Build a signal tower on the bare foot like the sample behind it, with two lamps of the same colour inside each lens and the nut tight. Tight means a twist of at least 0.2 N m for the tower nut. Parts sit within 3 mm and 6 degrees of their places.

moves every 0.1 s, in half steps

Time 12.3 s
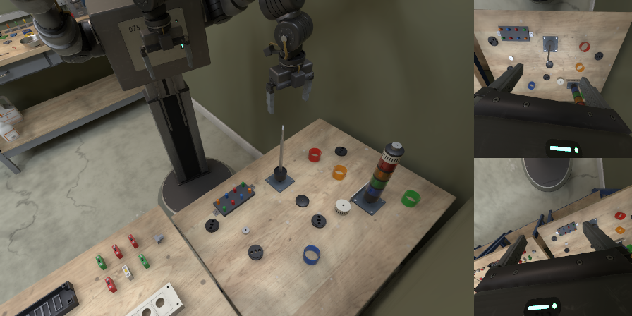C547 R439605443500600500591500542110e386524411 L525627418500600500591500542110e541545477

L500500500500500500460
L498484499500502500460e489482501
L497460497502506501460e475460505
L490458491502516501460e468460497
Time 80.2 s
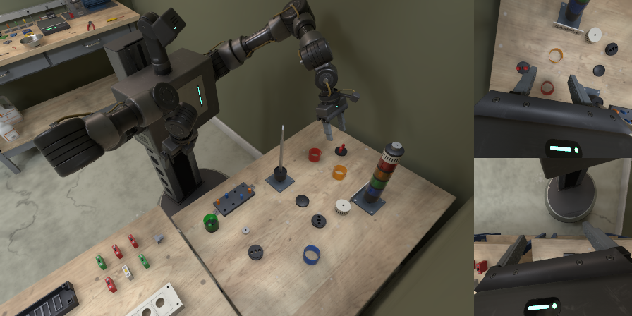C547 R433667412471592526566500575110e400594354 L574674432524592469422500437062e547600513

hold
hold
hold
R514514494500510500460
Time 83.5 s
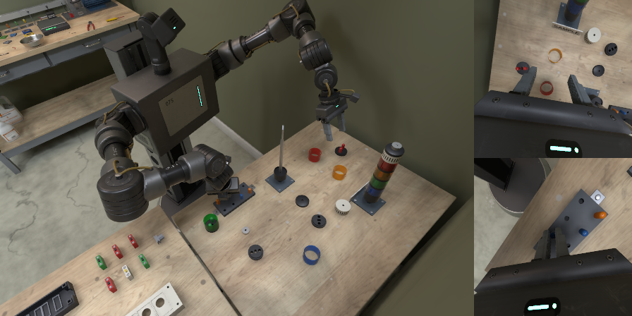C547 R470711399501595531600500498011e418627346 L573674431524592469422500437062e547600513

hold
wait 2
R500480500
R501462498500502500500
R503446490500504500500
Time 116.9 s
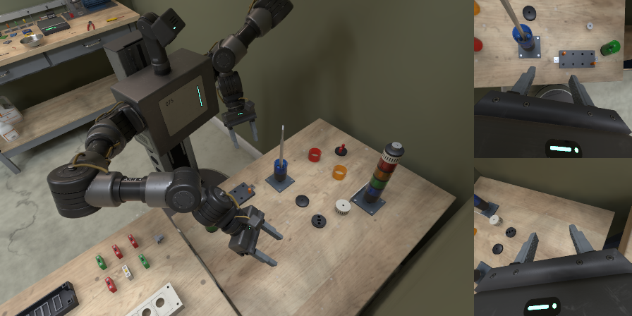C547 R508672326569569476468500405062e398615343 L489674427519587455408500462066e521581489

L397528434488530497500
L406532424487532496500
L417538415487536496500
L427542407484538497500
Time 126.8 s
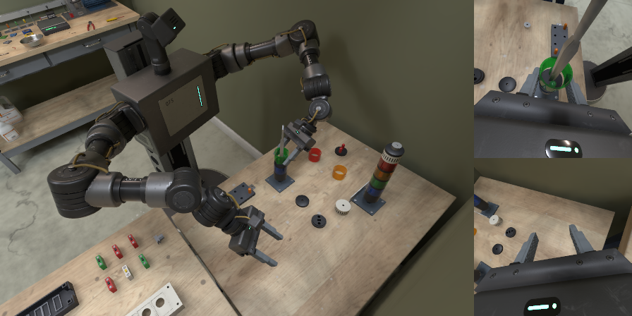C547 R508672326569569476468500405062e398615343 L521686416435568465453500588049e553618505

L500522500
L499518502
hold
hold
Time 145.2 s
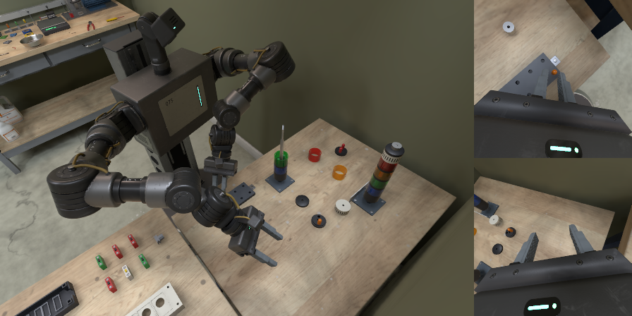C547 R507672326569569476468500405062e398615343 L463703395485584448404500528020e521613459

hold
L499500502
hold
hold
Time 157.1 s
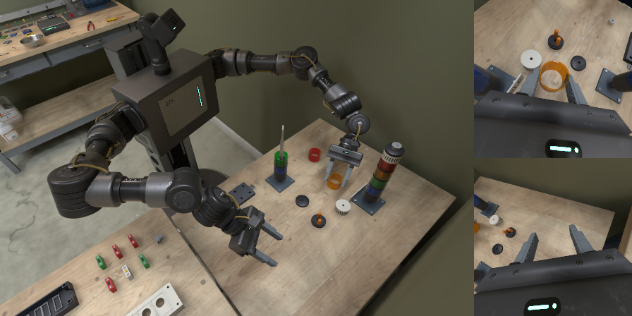C547 R508672326569569476468500405062e398615343 L565699394461569438415500553049e552635492

L438494398500478500500
L440494401498478499500
L442498406498480499500
L455508426500486500500
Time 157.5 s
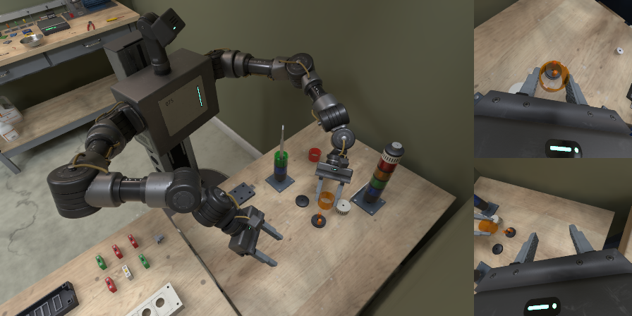C547 R508672326569569476468500405062e398615343 L553699374471568433408500540049e546636480

L471516450500490500500
L487516475
hold
hold
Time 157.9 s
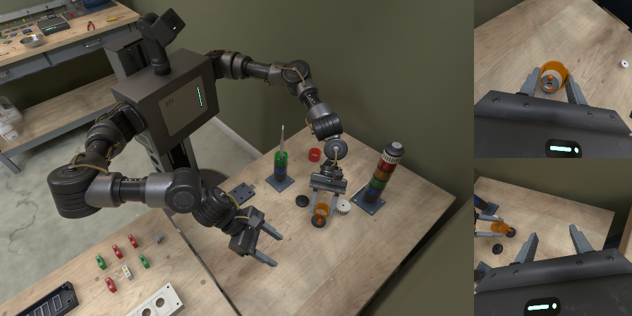C547 R508672326569569476468500405062e398615343 L549701367474568432407500536049e543639474

hold
hold
L499508502
L499518504
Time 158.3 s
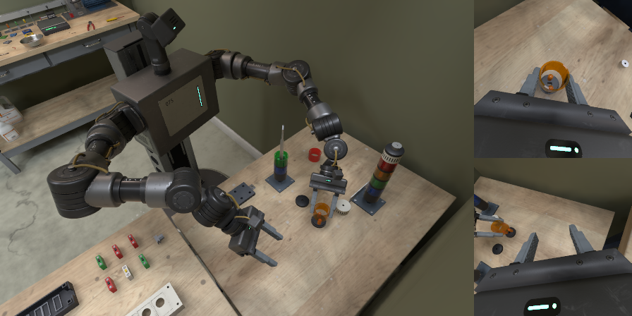C547 R508672326569568476468500405062e398615343 L549702367473568432407500536049e543639474

L499528504
L499532502
L500532500
L500530500
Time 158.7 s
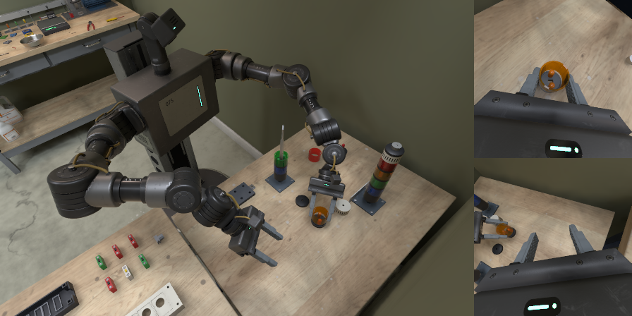C547 R508672326569569476468500405062e398615343 L549708367473568432407500536049e543643474

L502522501
L500518500
L500510500
hold
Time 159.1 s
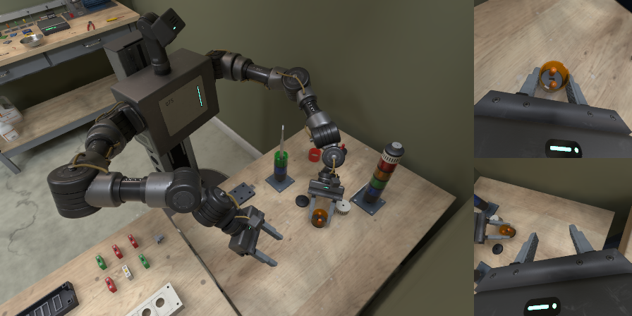C547 R508672326569568476468500405062e398615343 L549711367473568432407500536049e543645474

hold
L500500500500500500508
hold
hold
hold
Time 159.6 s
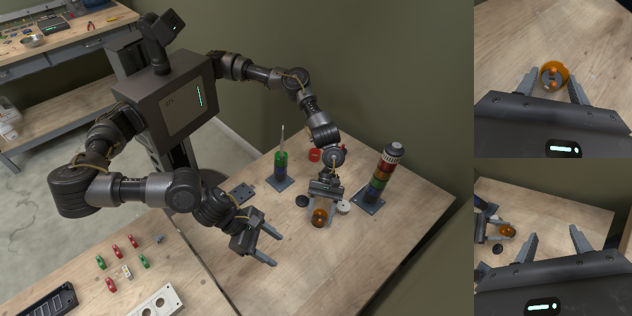C547 R508672326569569476468500405062e398615343 L549711367473568432407500536057e543645474

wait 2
L500510500
L500518500
L499518502
hold
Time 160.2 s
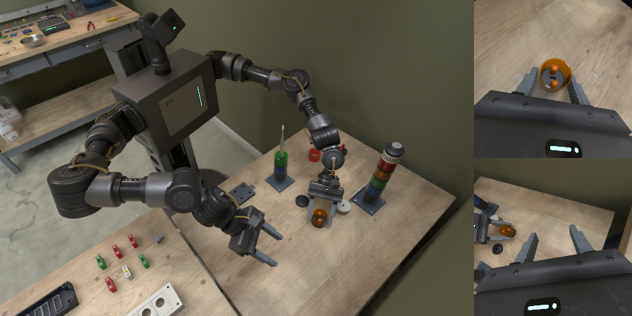C547 R508672326569569476468500405062e398615343 L549714367473568432407500536057e543647473

hold
hold
L500500500
L500500500500500500487
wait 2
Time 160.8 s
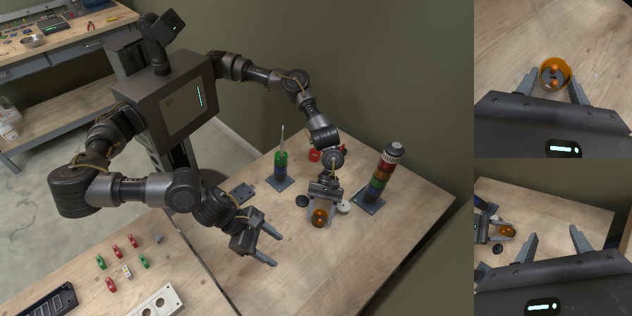C547 R508672326569569476468500405062e398615343 L549714367473568432407500536053e543647473

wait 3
L500500500500500500494
hold
hold
L499472502
L499442504500502500500
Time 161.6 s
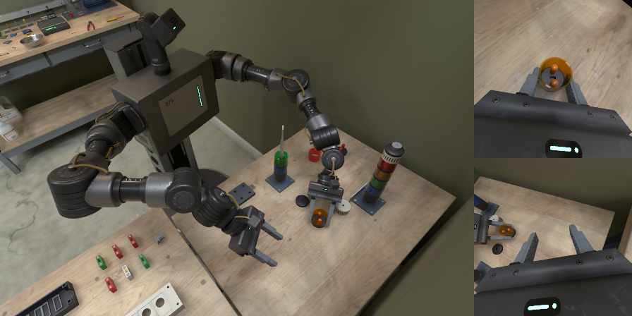C547 R508672326569569476468500405062e398615343 L549713368473568432407500536049e543646474

L498414514501506498500
L491406529500512500500
L488400549500518500500
L484404566500524500500
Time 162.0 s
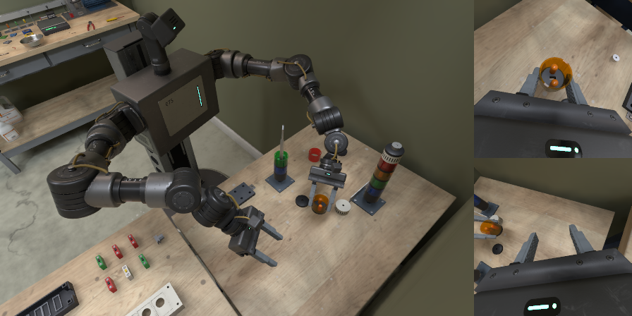C547 R507672326569568476468500405062e398615343 L547695373469568434410501543049e546634480

L481406578500528500500
L479406584499530502500
L479406584501532502500
L481406584502532501500
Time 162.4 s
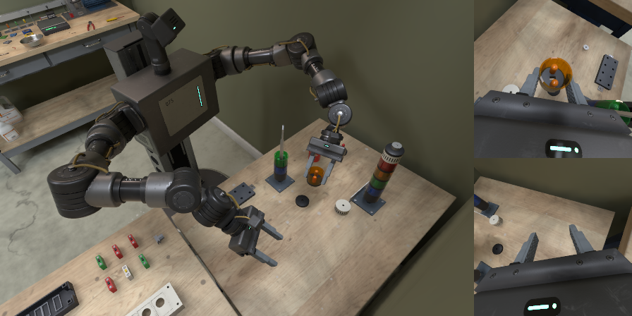C547 R508672326569569476468500405062e398615343 L544677388457568441419501559049e549620493

L481408584502532501500
L481408586500532500500
L481408586500532500500
L481406586500532500500
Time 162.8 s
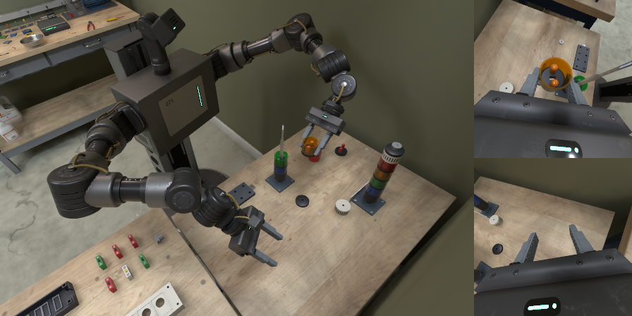C547 R508672326569569476468500405062e398615343 L540659405446568451433501574049e549608504

L481406586502532501500
L482410582502532501500
L484426568502526501500
L489444551499520502500
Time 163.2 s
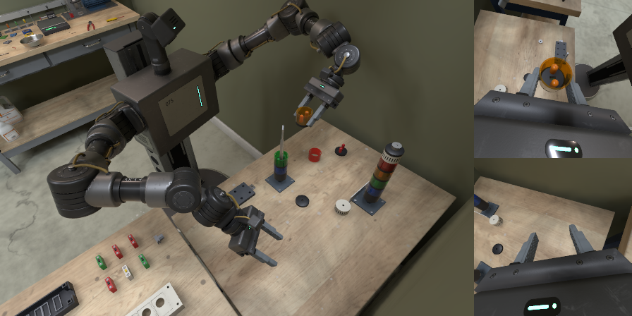C547 R507672326569568476468500405062e398615343 L537642420438569463449501586049e544597512

L493468529
L499488512
hold
L500500500
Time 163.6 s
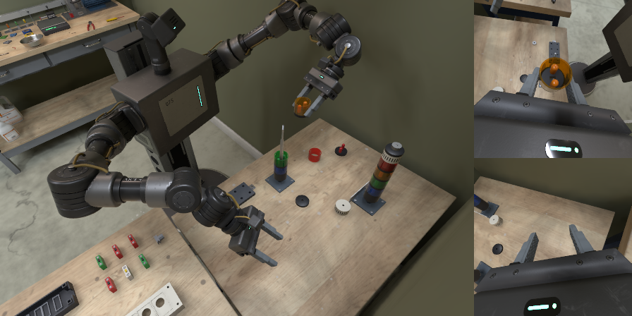C547 R508672326569569476468500405062e398615343 L536638424435568465453500588049e543595513

hold
L491500495
L473500486500502500500
L453500476
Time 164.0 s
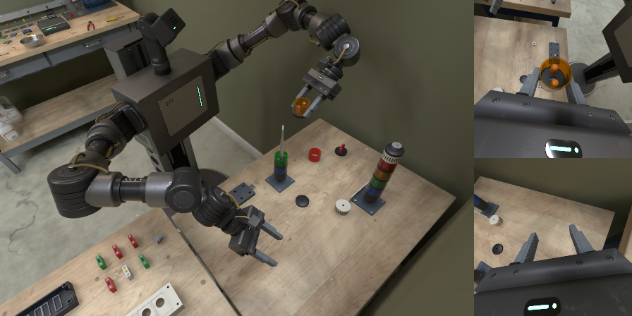C547 R508672326569569476468500405062e398615343 L534638423435568466453500589049e543595513

L437498467500502500500
L437500467500502500500
L448504472500502500500
L466508482500502500500
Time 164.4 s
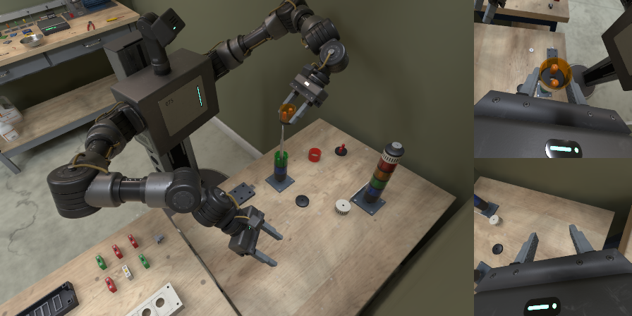C547 R507672326569568476468500405062e398615343 L523638417435568467455500589049e543595509

L483512493
L496514499
L500516500
L500514500
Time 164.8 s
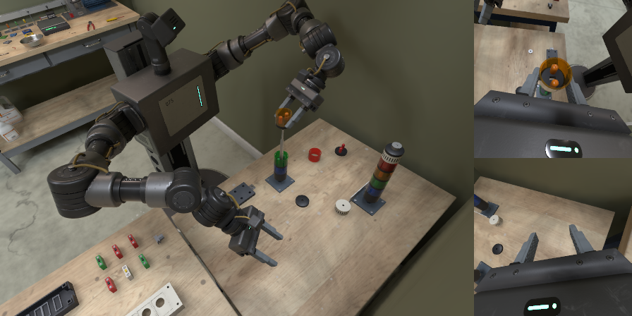C547 R508672326569569476468500405062e398615343 L520641416435568467455500589049e543597508

L499508502
hold
hold
hold
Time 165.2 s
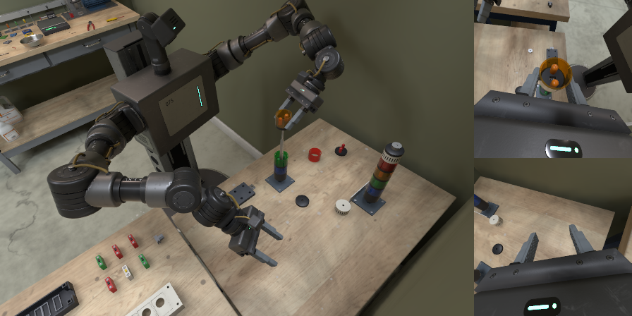C547 R508672326569569476468500405062e398615343 L520642416435568467455500589049e544597509

L500520500
L500540500
L500556500
L502556501
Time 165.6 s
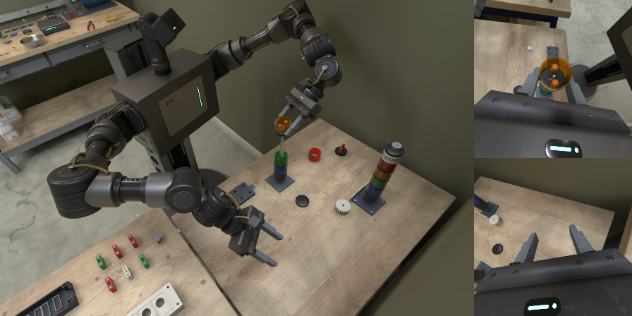C547 R508672326569569476468500405062e398615343 L520650416435568467455500590049e546600508

L500558500
L500560500
L499572502
L499584502
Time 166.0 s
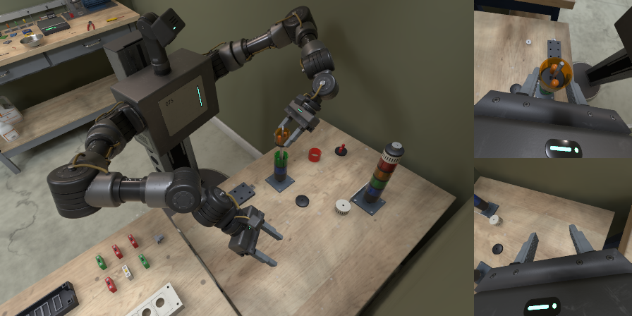C547 R507672326569568476468500405062e398615343 L520663416435568467455500590049e548606508

L499584502
L500574500
L500554500
L499534502
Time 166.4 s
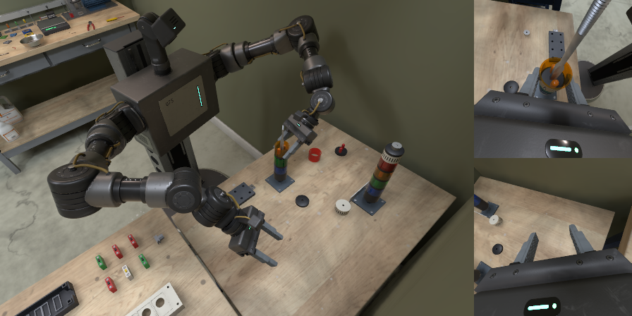C547 R508672326569569476468500405062e398615343 L520676416435568467455500590049e551613506

L499514502
hold
L500502500
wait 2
L500502500500500500513
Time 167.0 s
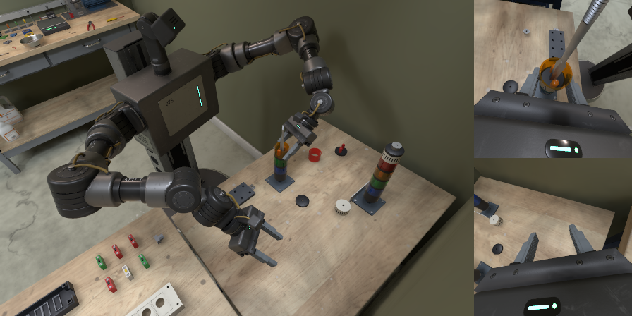C547 R507672326569568476468500405062e398615343 L520677416435568467455500589049e552614506

hold
hold
hold
hold
hold
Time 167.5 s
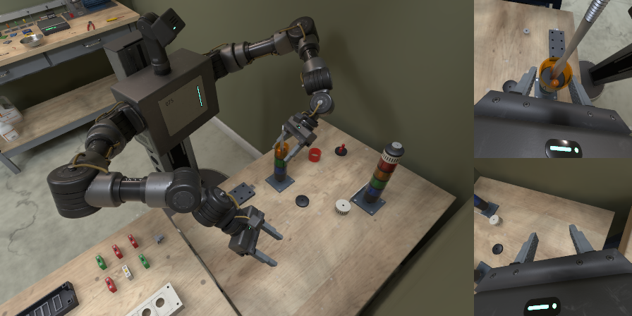C547 R508672326569569476468500405062e398615343 L520678416435568467455500589062e552614506

hold
L518480510500500500504
L536462519
L555446525500498500500
L560446522501492498500
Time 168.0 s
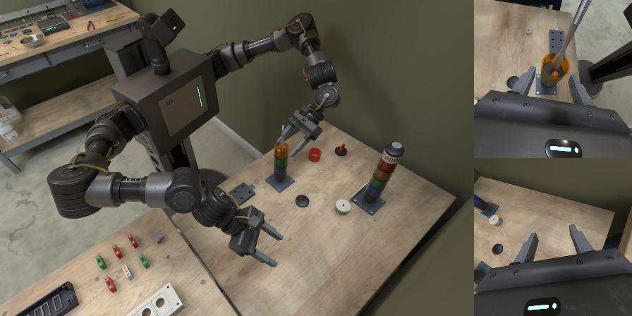C547 R508672326569568476468500405062e398615343 L527672419435568467455500589066e551611509

L561458506501480498500
L558478488503468497500
L551498476503460497500
L546504470503458497500
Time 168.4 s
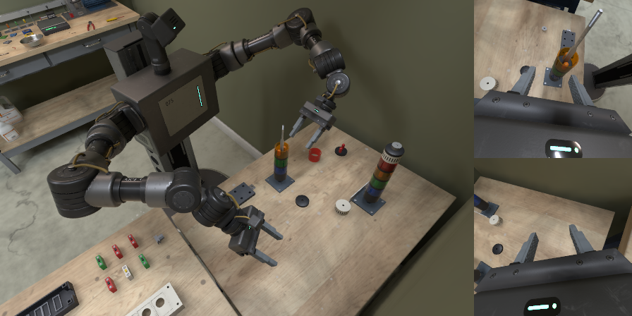C547 R508672326569568476468500405062e398615343 L538666418443570456439500579066e551609513

L540508470503458497500
L540510472503458497500e502500507
L539512474503458497500
L539510474503458497500
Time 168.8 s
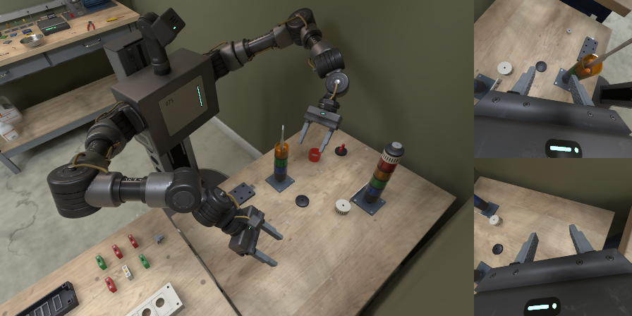C547 R508672326569568476468500405062e398615343 L546668412459572444419500559066e552610515

L538512476503458497500
L538512478503458497500
L537512480505458497500
L537510482505458497500
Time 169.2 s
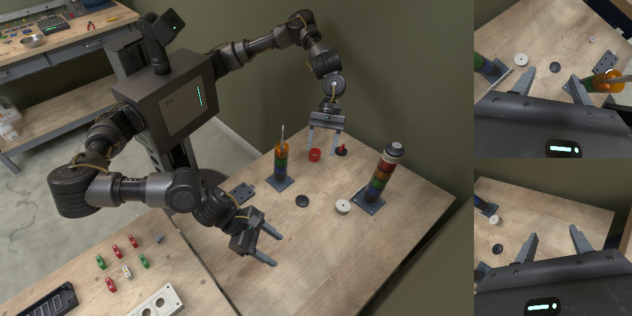C547 R508672326569569476468500405062e398615343 L554671407477574437406500534066e552610514

L536512484504458499500
L535514487502458499500
L534516489504458499500
L534514491504458499500
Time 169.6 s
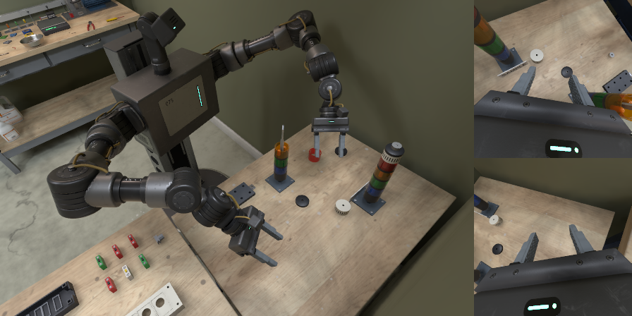C547 R508672326569569476468500405062e398615343 L561673405496576435400500505066e552611512

L531514495504458499500
L528516498504458499500
L527518500504458499500
L528520504504458501500
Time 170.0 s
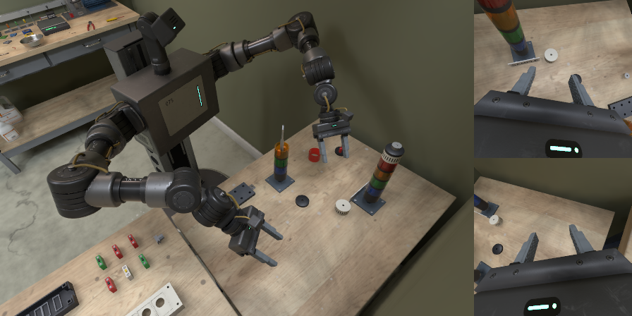C547 R508672326569569476468500405062e398615343 L567676404515578439403500477066e551610507

L525522507504458501500e488492471
L521522513504458501500e488492471
L518522518504458501500
L514524523504458501500
